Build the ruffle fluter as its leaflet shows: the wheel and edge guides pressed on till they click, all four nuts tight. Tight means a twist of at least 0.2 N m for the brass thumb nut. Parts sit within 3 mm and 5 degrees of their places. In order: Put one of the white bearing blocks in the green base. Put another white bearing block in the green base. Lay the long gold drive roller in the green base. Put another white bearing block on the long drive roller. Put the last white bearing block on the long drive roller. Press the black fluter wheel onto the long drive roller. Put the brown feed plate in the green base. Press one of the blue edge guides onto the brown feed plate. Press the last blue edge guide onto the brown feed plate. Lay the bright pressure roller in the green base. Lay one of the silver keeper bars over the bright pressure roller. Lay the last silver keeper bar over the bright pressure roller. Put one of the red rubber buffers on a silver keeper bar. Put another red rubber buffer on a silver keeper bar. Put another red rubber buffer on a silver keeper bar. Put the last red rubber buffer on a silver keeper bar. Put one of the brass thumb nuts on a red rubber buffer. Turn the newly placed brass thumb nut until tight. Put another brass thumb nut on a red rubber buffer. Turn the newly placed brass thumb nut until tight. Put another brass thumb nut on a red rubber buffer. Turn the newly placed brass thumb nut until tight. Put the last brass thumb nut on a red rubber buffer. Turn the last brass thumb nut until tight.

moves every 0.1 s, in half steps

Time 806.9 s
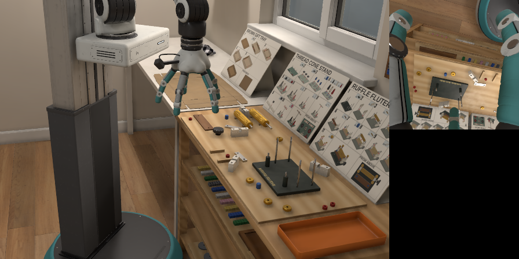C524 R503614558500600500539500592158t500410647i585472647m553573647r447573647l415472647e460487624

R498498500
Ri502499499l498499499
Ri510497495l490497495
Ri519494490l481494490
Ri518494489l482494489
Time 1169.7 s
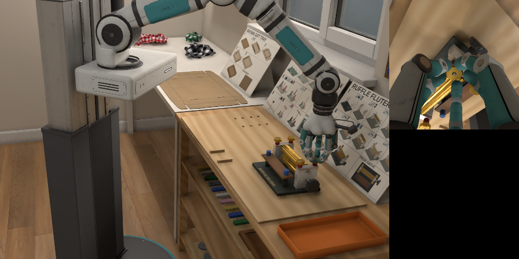C524 R604665579500600500400500497025t500481647i517491647m517512646r491519647l482492646e524540595

R498428500i505501500m499506501r496501500l496500500
R498416498t500497500m497504500r497499500
R496414498m497502500l499501501
R498416498r499499500
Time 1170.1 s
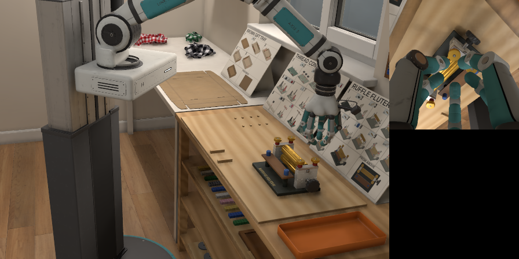C524 R603649579501600500400501497031t500476646i522492646m515518646r487520647l478492646e519530596

R498422500m499501500
R498442500l500501500
R498462500
R498482498
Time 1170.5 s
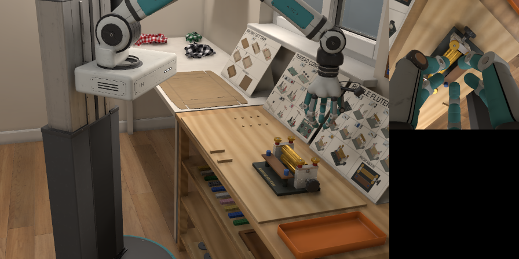C524 R604636580500600500400500497031t500476646i522492646m514519646r486520647l478493647e515525597

hold
hold
hold
hold
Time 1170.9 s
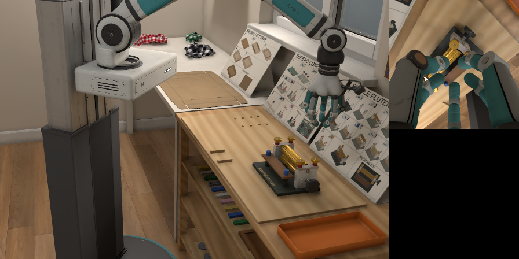C524 R604636580500600500400500497031t500476646i522492646m514519646r486520647l478493647e515524597

hold
hold
hold
hold
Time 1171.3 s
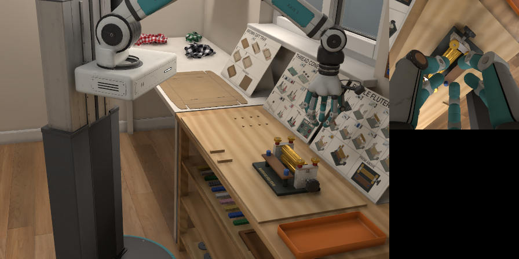C524 R604636580500600500400500497031t500476646i522492646m514519646r486520647l478493647e515524597

done
